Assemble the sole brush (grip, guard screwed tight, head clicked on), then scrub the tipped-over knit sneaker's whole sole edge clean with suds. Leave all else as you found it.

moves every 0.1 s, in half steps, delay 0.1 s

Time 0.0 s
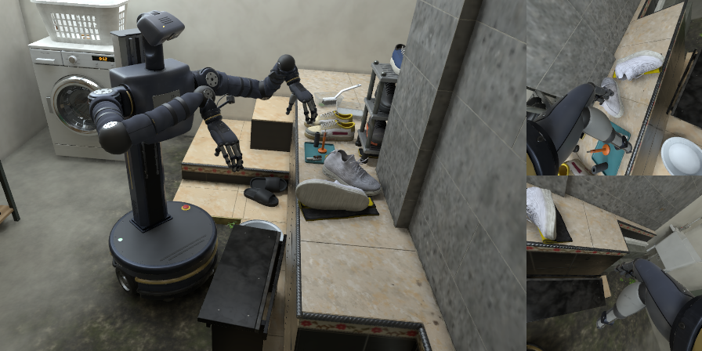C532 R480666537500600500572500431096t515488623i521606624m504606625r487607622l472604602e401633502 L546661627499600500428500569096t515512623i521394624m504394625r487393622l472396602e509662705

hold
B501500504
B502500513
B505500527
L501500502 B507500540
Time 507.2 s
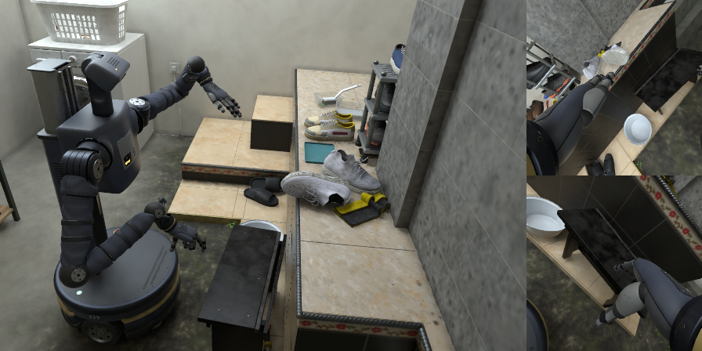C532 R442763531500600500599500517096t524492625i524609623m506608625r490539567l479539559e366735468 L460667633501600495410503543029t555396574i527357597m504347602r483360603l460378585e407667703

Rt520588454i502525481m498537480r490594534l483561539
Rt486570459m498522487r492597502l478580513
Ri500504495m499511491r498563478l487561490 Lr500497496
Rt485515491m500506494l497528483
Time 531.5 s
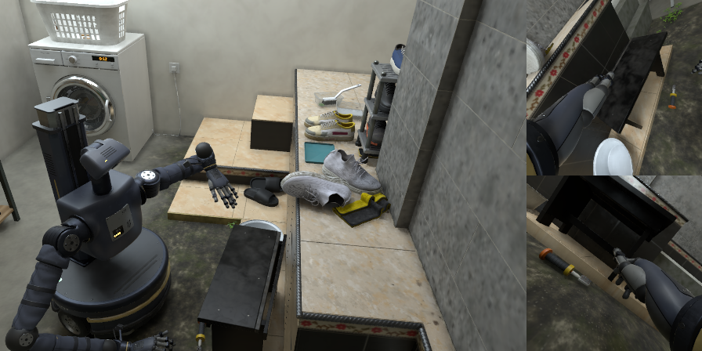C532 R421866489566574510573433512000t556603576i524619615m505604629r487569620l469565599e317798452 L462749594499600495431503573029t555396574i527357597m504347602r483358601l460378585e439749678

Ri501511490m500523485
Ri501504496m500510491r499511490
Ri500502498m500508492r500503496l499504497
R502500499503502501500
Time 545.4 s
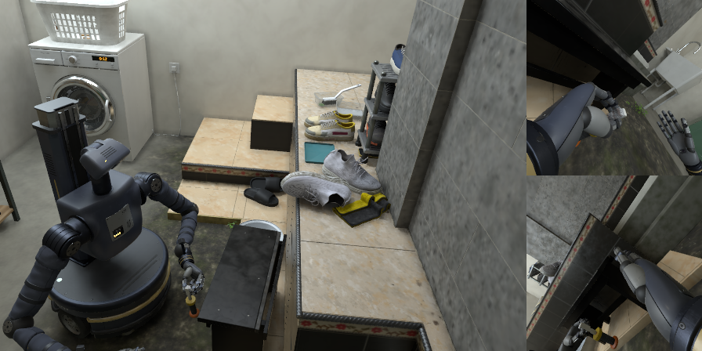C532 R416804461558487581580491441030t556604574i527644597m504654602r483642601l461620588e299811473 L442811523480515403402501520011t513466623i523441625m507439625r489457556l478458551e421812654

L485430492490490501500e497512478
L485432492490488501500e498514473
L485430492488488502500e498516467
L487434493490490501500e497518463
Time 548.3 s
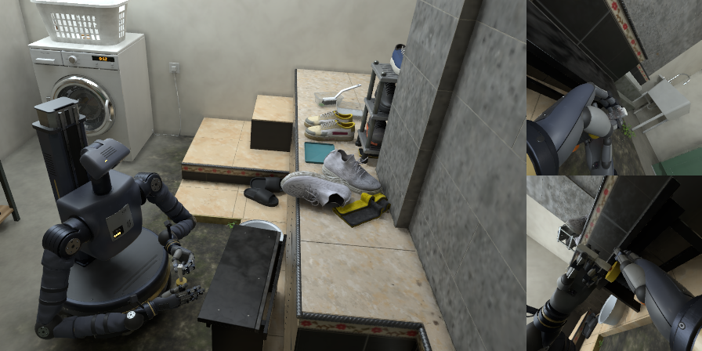C532 R433803528526487596595487472030t556604574i527644597m504654602r483642601l461620588e319823483 L436782520496500400400500504011t515467624i524441625m507440625r489457556l478458551e420819639

R499500504
hold
R500500500t499500500
hold
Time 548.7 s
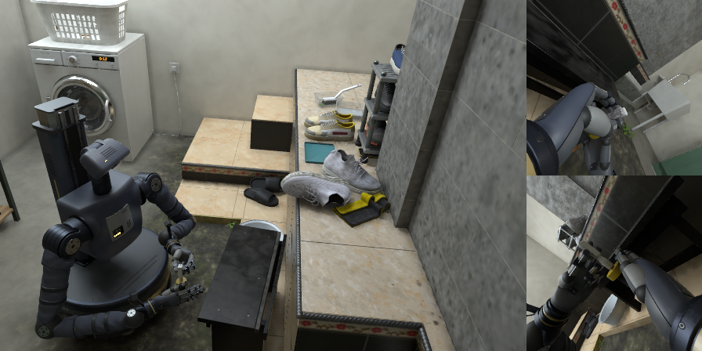C532 R433803529527487596595487472030t555604574i527644597m504654602r483642601l461620588e319823483 L436782520496500400400500504011t515467624i524440625m507440624r489457556l478458551e420819639

hold
Rr499504496
Rt501500501i499491507m500496504
Rt504497502i498470516m500479515r500492506l500499500
Rt505496502i497451511m500456516r503466517l502484509
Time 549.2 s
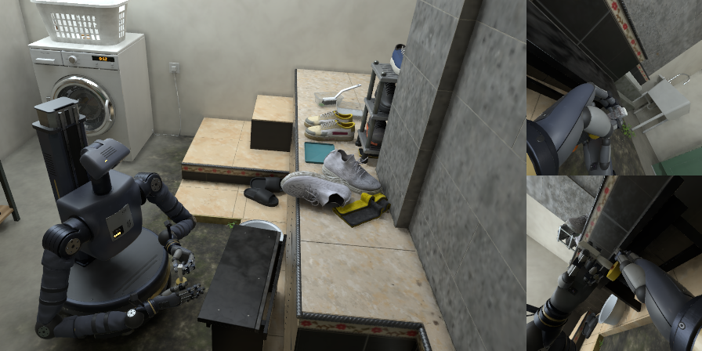C532 R433803529526487596595487472026t556603575i526638602m504651604r482645598l461620588e319823483 L436782520496500400400500504011t515467624i524440625m507440624r489457556l478458551e420819639

Rt505496503i498451500m501443506r504448511l505463510
Rt507494503i499472495m501457496r503450500l506455500
Ri500489497m500478495l505469494
Rt501498502i500494497m500492497r501488496
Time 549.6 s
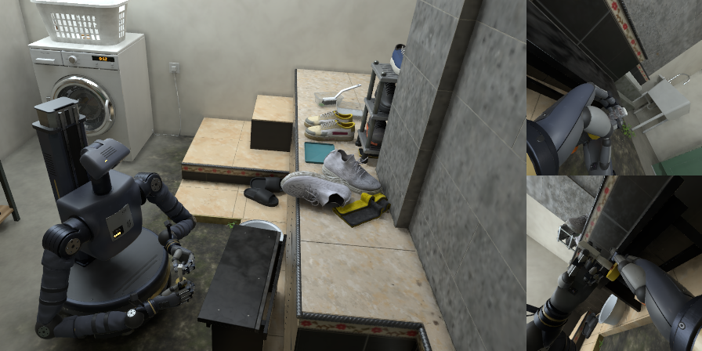C532 R433803529526487596595487472000t563598578i523585607m505590614r486587610l467577596e319823483 L436782520496500400400500504011t516467624i524440625m507440624r489457556l478458551e420819639

Rt501499501i500497499m500496498r500495497l501496498
Rt500499501i500497498m500497498r500497497l500497498
Rr500498498l500497498
Ri500498498l500498498
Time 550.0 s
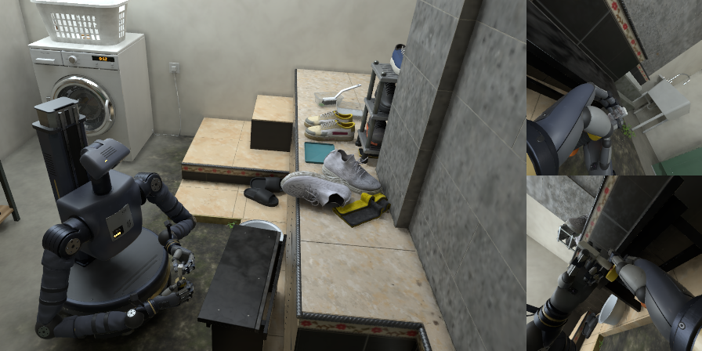C532 R433803529527487596595487472000t565596579i523581606m505584611r487579606l468569592e319823483 L436782520496500400400500504011t517467624i524440625m507441624r489457556l478458551e420819639

Ri500499499m500488493r501488494
Rm500486492r501486492
Rm500486492r501487492
Rm500488490r500489490
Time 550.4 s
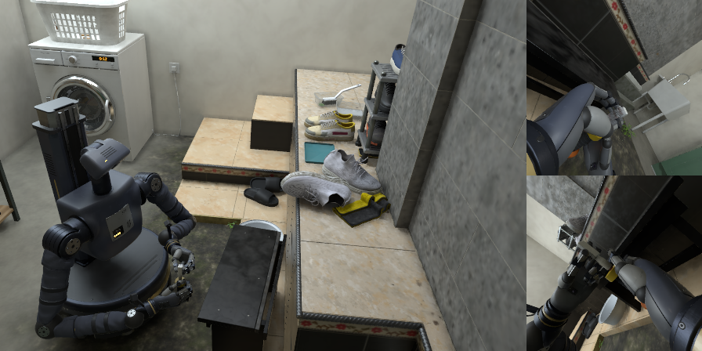C532 R433803529526487596595487472000t565595579i523580604m505572604r488567599l468568591e319823483 L436782520496500400400500504011t517467624i524440625m507441624r489457556l478458551e420819639

Rm500490490r500491490
Rm500491489r500501501
Ri500494496m500498498r500499498l501495496
R501502502498500501500t498501501i500493495m500498498r500498498
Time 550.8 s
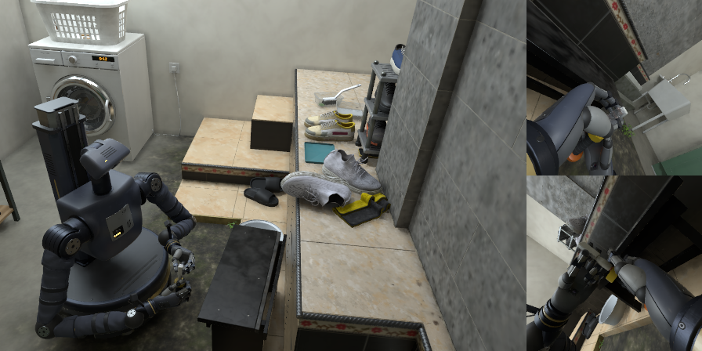C532 R433803529527487595595487472000t566595579i523580604m505561594r487560594l468568590e319823483 L436782520496500400400500504011t517467624i524440625m507441624r489457556l478458551e420819640

Ri500493496m500498497r500497497l501495497
Ri500493497m500497496r500497497l500496498
Ri500493496m500496495r500497496l500496497
Ri500493496l500496497
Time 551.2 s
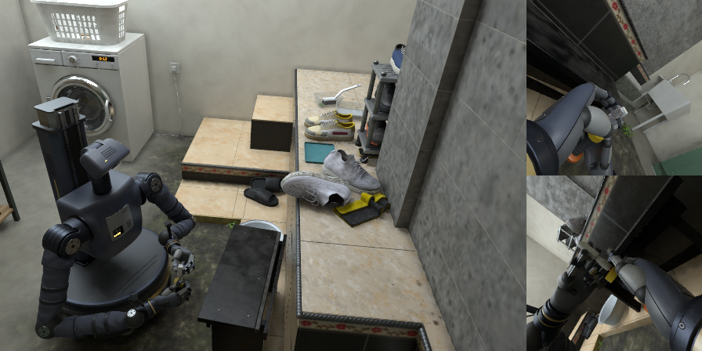C532 R433803529527487595595487472000t569594578i523573600m505559594r487557590l469561586e319823483 L436782520496500400400500504011t517467624i524440625m507442624r489457556l478458551e420819640

Ri500494496m500497496r501498497 Lt503461479m498518490
Rm500497496r501498497
Ri500496497r500498497l501498499
Ri500496497m500497496r500498497
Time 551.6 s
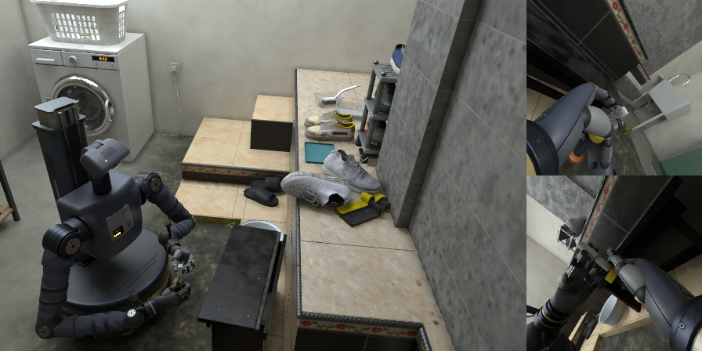C532 R433803529527487595595487472000t569594578i522567597m505556592r488554587l469558583e319823483 L436782520496500400400500504011t518468624i524441625m510442624r489457556l478458551e420819640

Ri500496497r500498497
Ri500496497m500497496r500498497l500498499
Ri500496497r500498497
Rm500497496r500498497
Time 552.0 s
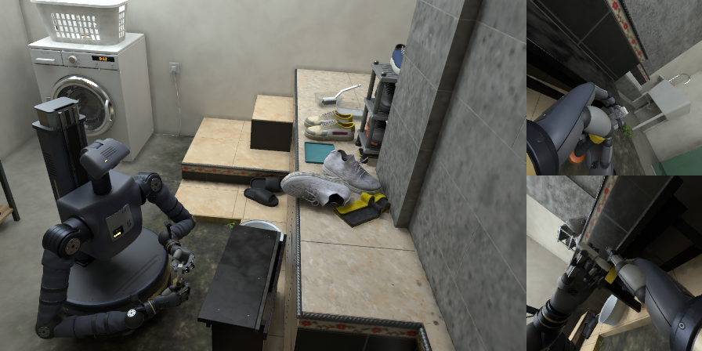C532 R434803529527487595595487472000t569595577i522565595m505554590r488552585l470556582e319823483 L436782520496500400400500504011t518468624i524441624m510442624r489457556l478458551e420819640

Ri500496497r500498497l500499499
Rm500498496r500498497l500499499
Ri500496497m500498496r500498497l500499499
Rm500498496r500498497l500499499
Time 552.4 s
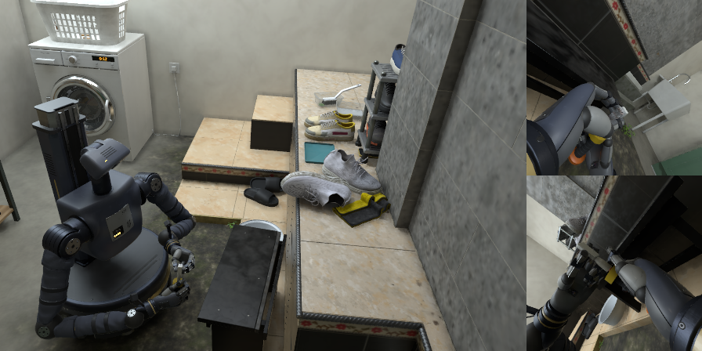C532 R434803529527487595595487472000t569595577i522563595m505552589r488550584l470554581e319823483 L436782520496500400400500504011t518468624i524441624m510443624r489457556l478458551e420819640

Ri500496497m500498496r500498497l500499499
Rm500498496r500498497l500499499 Lt501460479i497517493m496517491
Rm500498496l500499499
Ri500496497m500498496r500498496l500499499 Lm499516492
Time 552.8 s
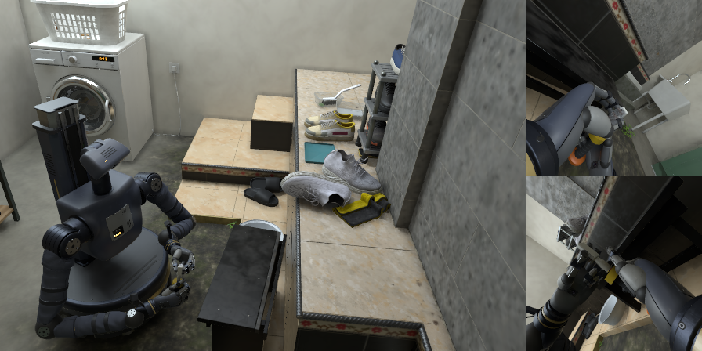C532 R434803529527487595595487472000t569595577i522561594m505550589r488548583l470553580e319823483 L436782520496500400400500504011t517468624i524440625m503443623r489457556l478458551e420819640

Rm500498496l501499499 Lm505512494
Rl501499499 Lt501460479m503514493
Ri500497497m500498495l500499499
Ri500497497r500499496l500499499 Lt500465483i496514494m499513493
